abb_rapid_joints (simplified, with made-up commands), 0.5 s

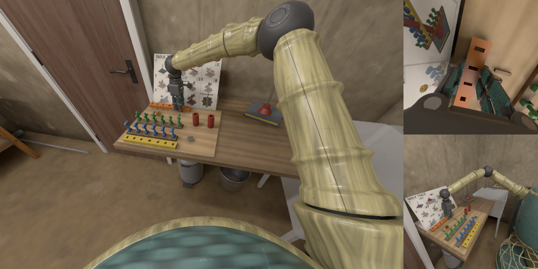R joints 122 3 47 73 -43 -67 -28, 849 93 39, 0 0 -100, -97 26 0, 34. Torso joints 464. Base. Camera 133 -5 477, 72 -4 -69, -6 -100 0
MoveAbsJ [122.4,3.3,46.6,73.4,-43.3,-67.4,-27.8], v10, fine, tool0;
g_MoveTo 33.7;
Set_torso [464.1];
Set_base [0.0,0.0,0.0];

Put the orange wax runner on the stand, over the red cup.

MoveAbsJ [126.9,8.3,47.0,76.9,-43.3,-70.5,-26.6], v200, fine, tool0;
g_MoveTo 23.9;
Set_torso [465.2];
